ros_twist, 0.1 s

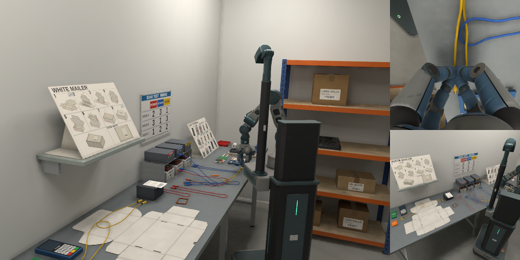R 366 120 49, 7 -5 -100, 99 16 6, 0, tips 0 -8 158, 9 0 158, 0 9 158, -8 0 158. Base. Camera -1760 816 731, 97 -15 -20, -15 -99 3

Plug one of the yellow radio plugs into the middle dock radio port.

twist: {linear: {x: 0.021, y: 0.038, z: 0.100}, angular: {x: 0.00, y: 0.00, z: 0.18}}
gripper: {position: 0.000}
thumb: {thumb_x: 0.000, thumb_y: 0.000, thumb_z: 0.000}
index: {index_x: 0.000, index_y: 0.000, index_z: 0.000}
middle: {middle_x: 0.000, middle_y: 0.000, middle_z: 0.000}
ring: {ring_x: 0.000, ring_y: 0.000, ring_z: 0.000}
cmd_vel: {linear: {x: 0.000, y: 0.000}, angular: {z: 0.00}}
